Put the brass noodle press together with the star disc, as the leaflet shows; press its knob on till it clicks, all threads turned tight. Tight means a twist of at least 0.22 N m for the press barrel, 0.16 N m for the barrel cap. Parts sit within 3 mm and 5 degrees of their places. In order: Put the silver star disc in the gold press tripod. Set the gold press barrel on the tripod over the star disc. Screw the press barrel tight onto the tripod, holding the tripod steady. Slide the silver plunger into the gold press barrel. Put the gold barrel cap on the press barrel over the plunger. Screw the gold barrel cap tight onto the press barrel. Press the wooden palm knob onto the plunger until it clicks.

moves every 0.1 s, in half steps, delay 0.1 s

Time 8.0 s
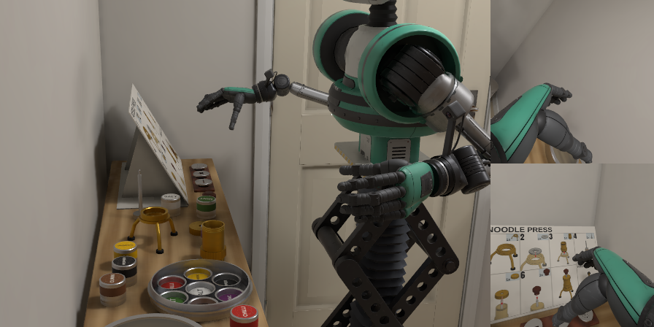C518 R479611720444571456418460540096t515488623i521606624m504606625r487607622l472604602e606605709 L541580481402510515515505599096t515512623i521394624m504394625r487393622l472396602e639600566

B523500500
hold
hold
hold
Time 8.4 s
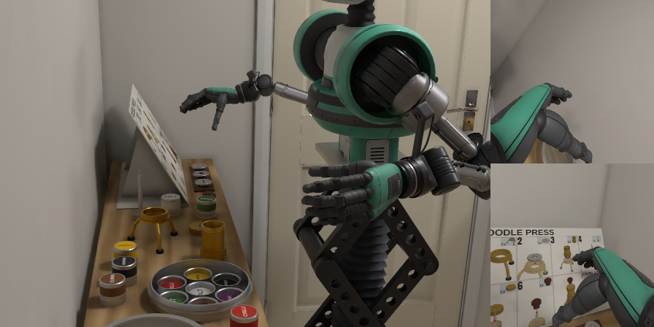C518 R469611718445571456417460540096t515488623i521606624m504606625r487607622l472604602e596605707 L530580479402510515515505599096t515512623i521394624m504394625r487393622l472396602e629600564

hold
hold
hold
hold
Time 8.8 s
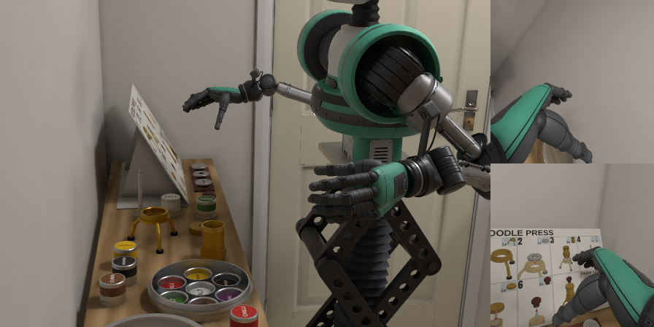C518 R470610718444570456418460540096t515488623i521606624m504606625r487607622l472604602e596605707 L532580480402509515515505599096t515512623i521394624m504394625r487393622l472396602e629600564

hold
hold
E499501
E483509
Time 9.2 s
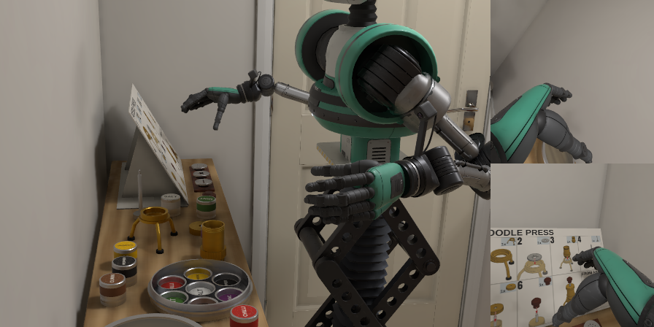C518 R470610718444571456418460540096t515488623i521606624m504606625r487607622l472604602e596605707 L532580480402509515515505599096t515512623i521394624m504394625r487393622l472396602e629600564

E455524
E424541
E406551
E411548
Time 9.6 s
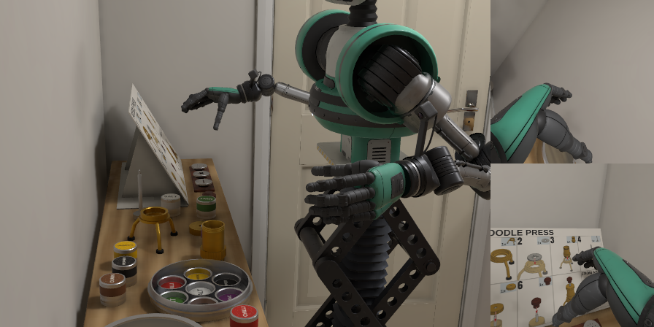C518 R470610718444571456418460540096t515488623i521606624m504606625r487607622l472604602e596605707 L532580480402509515515505599096t515512623i521394624m504394625r487393622l472396602e629600564

E437534
hold
hold
hold
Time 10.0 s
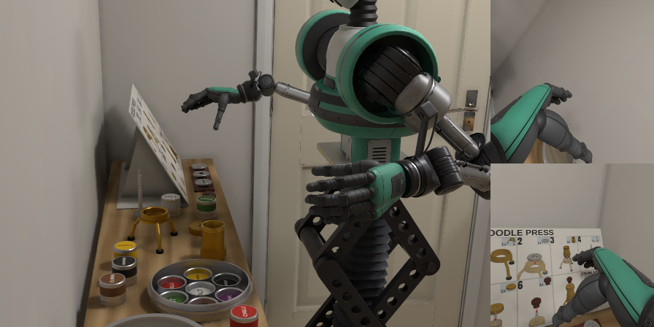C518 R470610718444571456418460540096t515488623i521606624m504606625r487607622l472604602e596605707 L532580480402509515515505599096t515512623i521394624m504394625r487393622l472396602e629600564

hold
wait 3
Lr500501500
Li501500500m501500500r500518501l500505503
Li502500500r501547490l503533506
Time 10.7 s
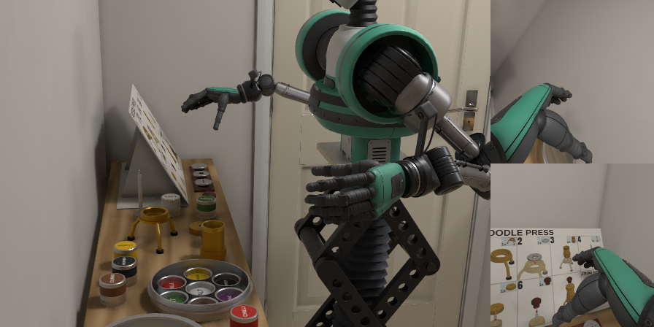C518 R470610718444571456418460540096t515488623i521606624m504606625r487607622l472604602e596605707 L532580480402509515515505599096t515512623i521394624m504394625r487395622l472396602e629600564

Li502500500m502500500r502562461l507560489
Lr502542450l507556459
Lr501516459l502527455
hold
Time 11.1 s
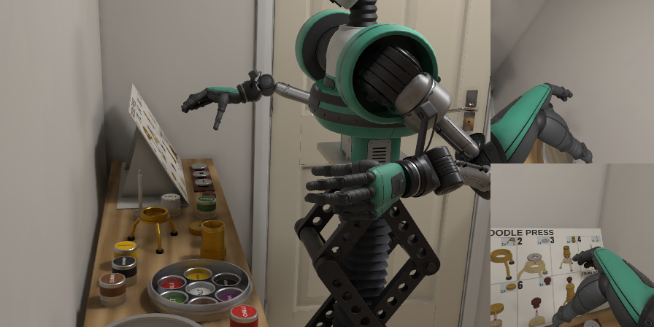C518 R470610718444571456418460540096t515488623i521606624m504606625r487607622l472604602e596605707 L532580480402509515515505599096t515512623i523394624m506394625r489459578l479462578e629600564

Ll501499493
Lr501500498l501500498
Rr500499500 Ll501500498
Ri501500500m501500500r500482501l500495503 Lr500500499
Ri502500500r501452490l503467506 Ll500500498
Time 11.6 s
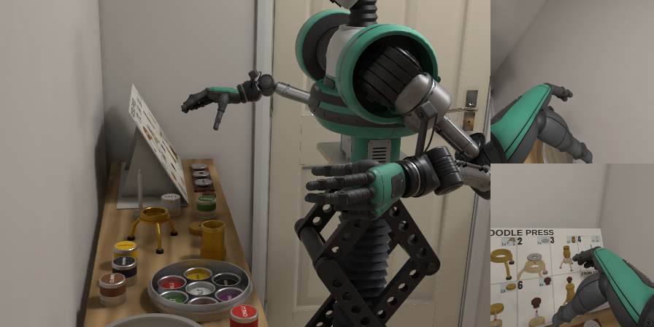C518 R470610718444571456418460540096t515488623i521606624m504606625r487606622l472604602e596605707 L532580480402509515515505599096t515512623i523394624m506394625r490460567l479461562e629600564

Ri502500500m502500500r502438461l507440489
Rr502458450l507444459
Rr501485463l502473455
Rr501499482
